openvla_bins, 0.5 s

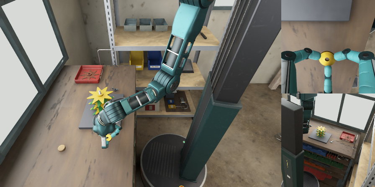R -153 215 747, -1 74 67, 87 33 -36, 34, tips 0 -28 136, 21 12 136, -20 12 136. Base. Camera 1518, 0 -74 -67

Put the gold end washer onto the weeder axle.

122 54 91 128 128 128 33 128 128 128 128 128 128 128 128 128 128 128 128
